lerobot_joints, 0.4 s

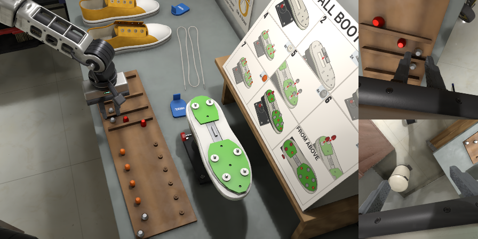R joints 127 34 -89 111 -53 99 -100, 321 -98 355, 0 0 -100, 0 100 0, 110. L joints 67 110 -92 122 -96 66 -52, 230 468 52, 0 0 -100, -91 -42 0, 26. Torso joints 357. Base. Camera 474 -176 873, -5 61 -79, 100 9 0
{"right_j1.pos": 126.9, "right_j2.pos": 34.2, "right_j3.pos": -88.5, "right_j4.pos": 110.6, "right_j5.pos": -53.2, "right_j6.pos": 99.2, "right_j7.pos": -100.1, "right_grip.pos": 100, "left_j1.pos": 66.9, "left_j2.pos": 110.2, "left_j3.pos": -92.4, "left_j4.pos": 122.1, "left_j5.pos": -96.3, "left_j6.pos": 65.6, "left_j7.pos": -52.2, "left_grip.pos": 24, "t1.pos": 357.1, "forward.pos": 0.0, "left.pos": 0.0, "turn_left.pos": 0.0}

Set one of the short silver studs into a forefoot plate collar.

{"right_j1.pos": 126.9, "right_j2.pos": 34.2, "right_j3.pos": -88.5, "right_j4.pos": 110.6, "right_j5.pos": -53.2, "right_j6.pos": 99.2, "right_j7.pos": -100.1, "right_grip.pos": 100, "left_j1.pos": 64.7, "left_j2.pos": 107.6, "left_j3.pos": -95.8, "left_j4.pos": 120.1, "left_j5.pos": -99.0, "left_j6.pos": 60.6, "left_j7.pos": -50.7, "left_grip.pos": 24, "t1.pos": 357.1, "forward.pos": -0.1, "left.pos": -0.1, "turn_left.pos": 0.0}
